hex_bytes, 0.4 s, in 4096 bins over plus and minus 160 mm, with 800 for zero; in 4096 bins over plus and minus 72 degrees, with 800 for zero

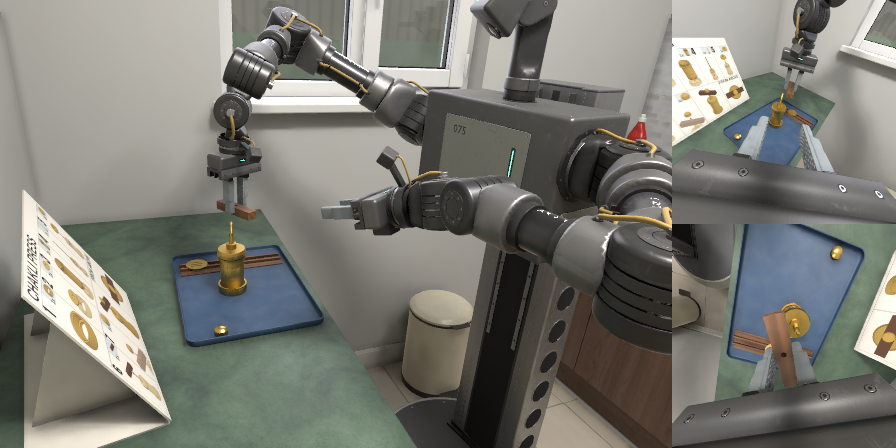R -200 376 993, 0 100 -1, -62 0 -79, 23. L 19 297 793, -75 30 58, 61 0 79, 44. Camera 577, 2 38 92, 100 -5 0

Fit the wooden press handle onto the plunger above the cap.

85C8D082E800800800E058017FF8058008008009AA
